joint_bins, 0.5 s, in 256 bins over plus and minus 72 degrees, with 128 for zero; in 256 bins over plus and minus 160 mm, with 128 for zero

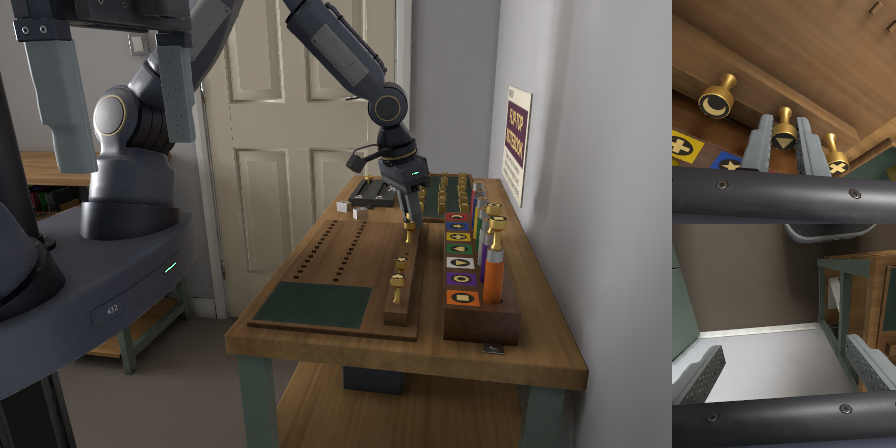R joints -23 2 -16 101 -20 80 11, 377 -252 1091, 0 0 -100, 0 100 0, 110. L joints -10 42 -30 95 -8 30 25, 539 322 853, 21 12 -97, -50 86 0, 20. Torso joints 499. Base. Camera 589 -552 1136, -21 92 -32, 98 21 -3

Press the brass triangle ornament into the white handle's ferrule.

128 128 128 128 128 128 128 255 122 122 128 124 126 140 127 24 128 128 128 128
